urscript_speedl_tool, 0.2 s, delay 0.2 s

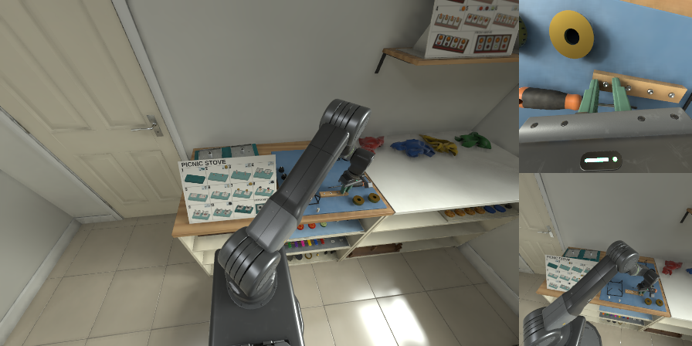R 448 721 567, 0 100 0, -93 0 -36, 20. Base. Head -6 46. Camera 758, 0 72 69, 100 0 0

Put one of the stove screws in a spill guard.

speedl(in_tool([0.000, 0.000, -0.016, 0.00, 0.00, 0.00]), a=5)
rq_move(255)
set_base([0.000, 0.000, 0.00])
set_head([0.00, 0.00])
